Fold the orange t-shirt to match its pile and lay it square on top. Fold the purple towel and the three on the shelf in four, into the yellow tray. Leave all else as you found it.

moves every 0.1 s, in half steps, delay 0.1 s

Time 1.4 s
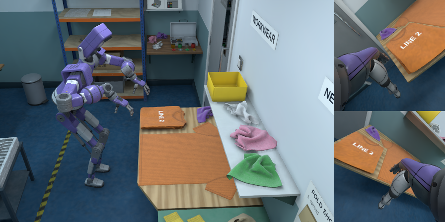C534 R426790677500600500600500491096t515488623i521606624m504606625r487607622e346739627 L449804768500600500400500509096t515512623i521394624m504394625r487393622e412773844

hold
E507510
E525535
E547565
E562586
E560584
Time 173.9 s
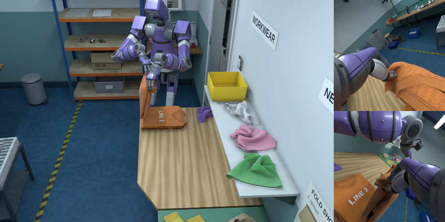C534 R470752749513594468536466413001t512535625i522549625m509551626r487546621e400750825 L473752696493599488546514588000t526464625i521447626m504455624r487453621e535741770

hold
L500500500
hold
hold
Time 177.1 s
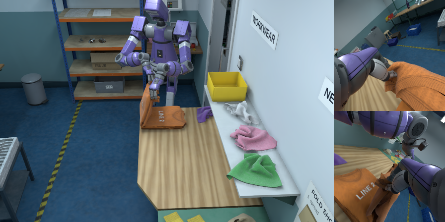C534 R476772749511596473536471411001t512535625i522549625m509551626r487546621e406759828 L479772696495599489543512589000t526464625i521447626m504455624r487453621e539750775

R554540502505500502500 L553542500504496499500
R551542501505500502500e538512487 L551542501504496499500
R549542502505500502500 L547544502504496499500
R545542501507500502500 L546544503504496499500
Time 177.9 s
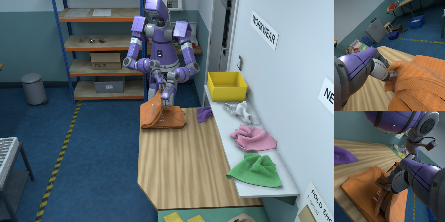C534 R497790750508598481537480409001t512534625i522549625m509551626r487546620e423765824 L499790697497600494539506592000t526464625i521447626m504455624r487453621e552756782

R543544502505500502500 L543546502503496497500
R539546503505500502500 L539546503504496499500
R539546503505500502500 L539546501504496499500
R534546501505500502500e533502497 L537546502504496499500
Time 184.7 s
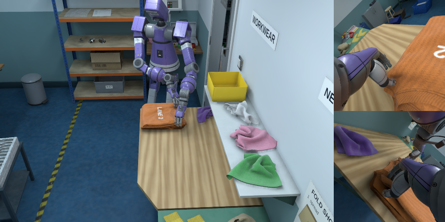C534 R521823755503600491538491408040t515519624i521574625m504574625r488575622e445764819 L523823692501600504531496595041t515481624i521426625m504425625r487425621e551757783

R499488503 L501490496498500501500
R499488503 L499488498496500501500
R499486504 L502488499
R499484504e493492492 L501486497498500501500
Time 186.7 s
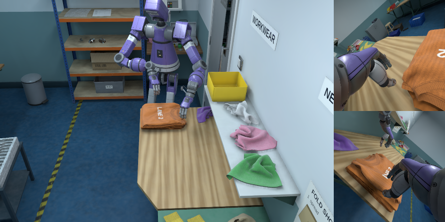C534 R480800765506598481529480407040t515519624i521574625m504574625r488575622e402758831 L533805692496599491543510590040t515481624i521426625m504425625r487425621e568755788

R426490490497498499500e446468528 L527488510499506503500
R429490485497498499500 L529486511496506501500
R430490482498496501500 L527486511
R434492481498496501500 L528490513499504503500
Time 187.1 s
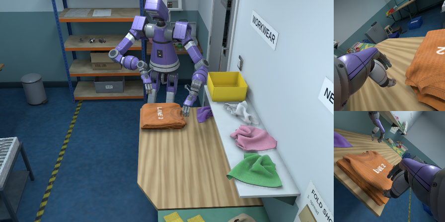C534 R465797763507597478531477408040t515519624i521574625m504574625r488575622e391752838 L538802693494599489547513587040t515481624i521426625m504425625r487425621e574753790

R435494479 L529490515499506503500
R437494478499496498500 L531492515
R439494477499496498500 L529492515498504501500
R441494477 L529492515498504501500
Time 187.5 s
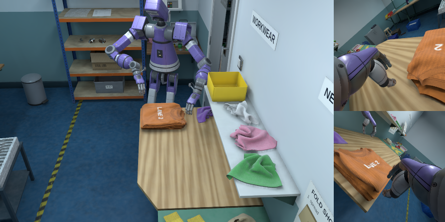C534 R451796759508597478533476409040t515519624i521574625m504574625r488575622e383745842 L544800696493599488549514586040t515481624i521426625m504425625r487425621e579752794

R445496477498498501500 L529494515498504501500
R449498476 L524494515499504503500
R451498475497498499500 L524494515
R457498479e488472496 L522496513498502501500
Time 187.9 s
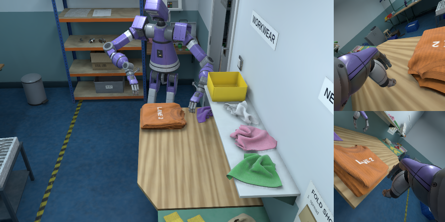C534 R440795754508597477535475409040t515519624i521574625m504574625r488575622e379740843 L550798700492599486552516584040t515481624i521426625m504425625r487425621e584750797

R459498481500498500500 L521496512498504501500
R464498481500498500500 L519496510
R471500483 L518496509
R481500490
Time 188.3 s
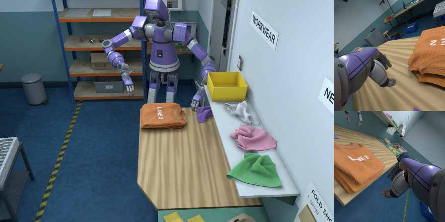C534 R432794750509597476536475410040t515519624i521574625m504574625r488575622e377734842 L554797702491598485553517583040t515481624i521426625m504425625r487425621e587749800

hold
R498500501498500501500
hold
hold
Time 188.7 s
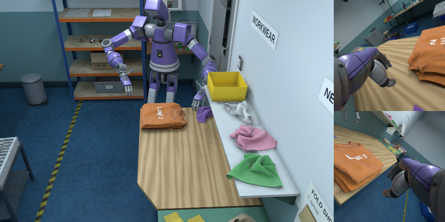C534 R429794748510597476536474410040t515519624i521574625m504574625r488575622e377733842 L556797703491598486553517583040t515481624i521426625m504425625r487425621e588748801

R504502501 L490502497
R508504499503500501500 L479502495
R512504498 L469502492
R512504498503500501500 L468500488501500497500
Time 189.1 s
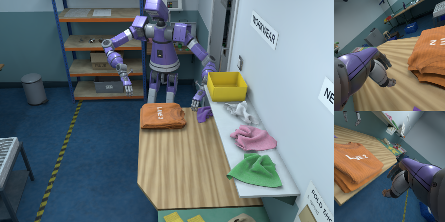C534 R429795748509597476536474410040t515519624i521574625m504574625r488575622e377734842 L554797702490599486553517583040t515481624i521426625m504425625r487425621e587749800

R515506499504500501500 L464504487
R515506499 L459504487502500499500
R516508498503502501500 L455504486
R518508498503502501500 L453504487502500499500
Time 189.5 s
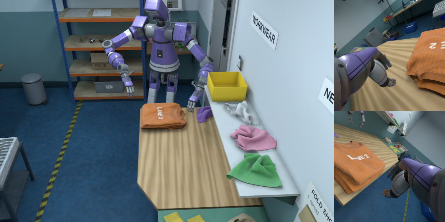C534 R432796748509597479536477410040t515519624i521574625m504574625r488575622e379734840 L546798700491599487553516583040t515481624i521426625m504425625r487425621e583751797

R520508497505502502500 L448504486
R520508497 L444506486501500497500
R520510497504500501500 L442508487501500497500
R522510496505502502500 L440508487502500499500
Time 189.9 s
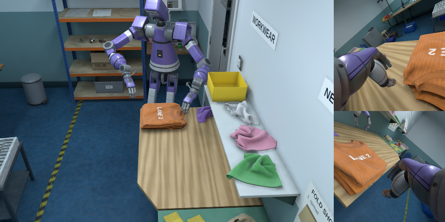C534 R436798747507598481535480409040t515519624i521574625m504574625r488575622e381737837 L536799697492599488554514583040t515481624i521426625m504425625r487425621e576753792

R521510495505502502500 L437508489504500499500
R526512495505502502500 L432508488
R524516496505502502500 L429510491501500497500
R526514495505502502500 L428510494501500497500
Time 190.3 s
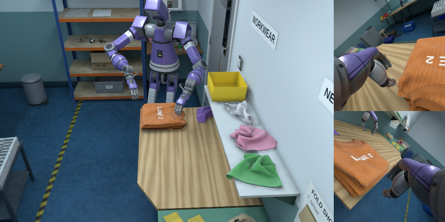C534 R441800747506599485534484407040t515519624i521574625m504574625r488575622e384739834 L523801695493599490554512584040t515481624i521426625m504425625r487425621e567755787

R527514493505500502500 L425512497503500497500
R529516492505500502500 L418512497504498499500
R528516490507500502500 L415514499504498499500
R530516489507500502500 L410516498505498496500
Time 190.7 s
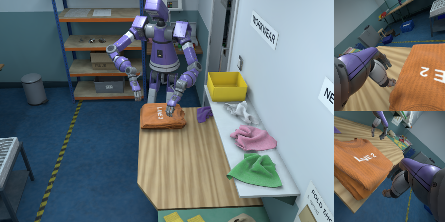C534 R446803745504599489534488407040t515519624i521574625m504574625r488575622e389741829 L507803694495600492553509584040t515481624i521426625m504425625r487425621e556756783

R531516487505500502500 L406516499505498496500
R531518487505500502500 L409518501503496497500
R529518487507500502500e530500472 L413520501503498497500
R528518488507500502500 L422520500503498497500
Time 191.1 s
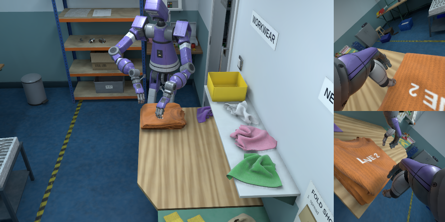C534 R453807743502600493534493406040t515519624i521574625m504574625r488575622e395743824 L488807694497600496552505585040t515481624i521426625m504425625r487425621e541756780

R524520489505500502500 L430518499504498499500
R522522490505500502500 L443522501504498499500
R516520492505500502500 L460520500503498497500
R513520495505500502500 L470522500501498497500
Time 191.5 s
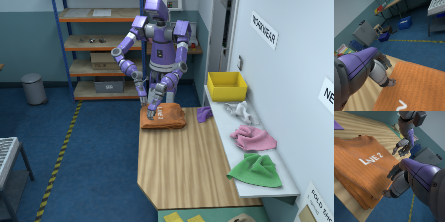C534 R458811741501600498534497406040t515519624i521574625m504574625r488575622e401743819 L473811694499600499551501586040t515481624i521426625m504425625r487425621e526752777

R509522497 L478522499
R508522497 L485522499
R506522498 L489522498
R504522499 L491522499
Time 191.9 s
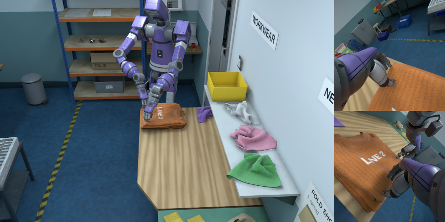C534 R460815740500600500534500406040t515519624i521574625m504574625r488575622e405745817 L468816694500600500550500586040t515481624i521426625m504425625r487425621e518749777

R504522499 L493522498
R504522499 L494520502e451456492
R502520499 L497512503e464466496
R501518497 Le487488498
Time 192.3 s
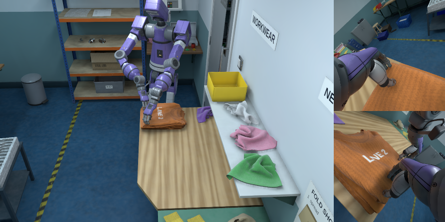C534 R461820740500600500534500406040t515519624i521574625m504574625r488575622e407747817 L467820694500600500550500586040t515481624i521426625m504425625r487425621e509742775

R502512499
hold
hold
hold
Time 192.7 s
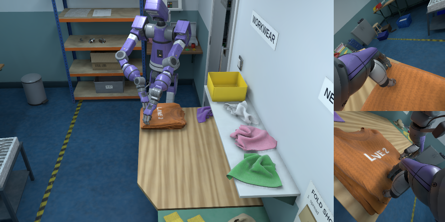C534 R461823740500600500534500406040t515519624i521574625m504574625r488575622e408748817 L467821694500600500550500587040t515481624i521426625m504425625r487425621e507740775

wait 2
Le490490497
Le482480496
Le481478494
L499500498e490488495
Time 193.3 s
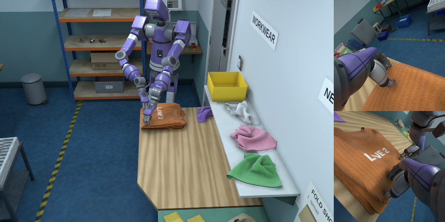C534 R461823740500600500534500406040t515519624i521574625m504574625r488575622e408749817 L467821694500600500550500586040t515481624i521426625m504425625r487425621e506738775

Le495496498
Ri500500501
Rt499500500
hold
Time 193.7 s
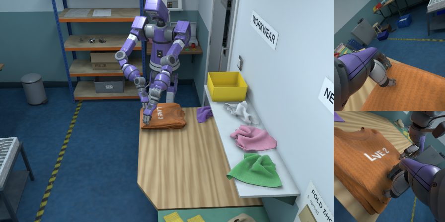C534 R461823740500600500534500406040t515519624i521574625m504574625r488575622e408749817 L467821694500600500550500586040t515481624i521426625m504425625r487425621e504737774

hold
R500504500 L501506497
R500506500t501500500 L501512502e544558510
R500508500i500501499 L502514506e537548508
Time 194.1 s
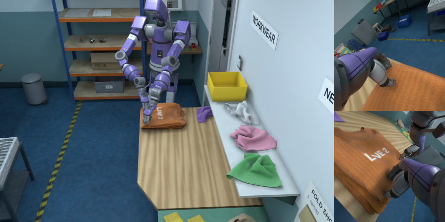C534 R461823740500600500534500406040t514519624i521574626m504574625r488575622e408749817 L467821694500600500550500586040t515481624i521426625m504425625r487425621e506739775

R500508500
hold
hold
hold
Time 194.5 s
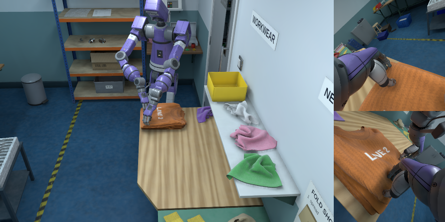C534 R461824740500600500534500406040t515519624i521574625m504574625r488575622e408750817 L467822694500600500550500586040t515481624i521426625m504425625r487425621e510745776

hold
R500504500 L501504502
R500506500 L501506502
R500506500 Li500500501
Rt499500500
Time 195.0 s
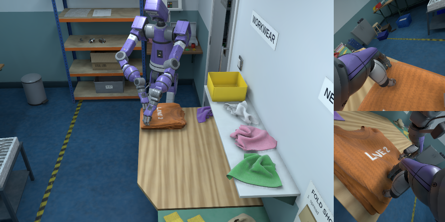C534 R461824740500600500534500406040t515519624i521574625m504574625r488575622e408750817 L467823695500600500550500587040t515481624i521426625m504425625r487425621e510745776

hold
hold
Ri501500501
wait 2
R500506500i500501500m500501500 L500502500e491490499
R500508500 L501504502i500499499
R500508500
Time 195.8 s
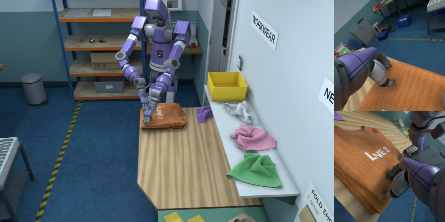C534 R461824740500600500534500406040t515519624i522574626m504574625r488575622e408750817 L467823695500600500550500586040t515481624i521426626m504425625r487425621e509744776

Rt500501501m500501501
Li500499500
Ri500502500
hold
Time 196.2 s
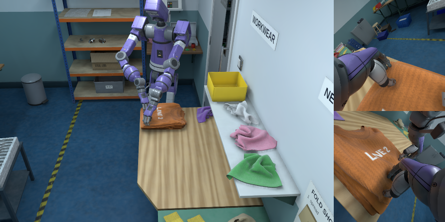C534 R461825739500600500534500406040t515519625i521574625m504574625r488575622e409750817 L467823695500600500550500586040t515481624i521426625m504425625r487425621e509744776

Lm500501500
Rt500501499 L501502497t501500500
L501504496496498501500i500500501e511514502
R500506500t500500499 L499506496493498505500e532532508
R500504500 L500508500491500505500
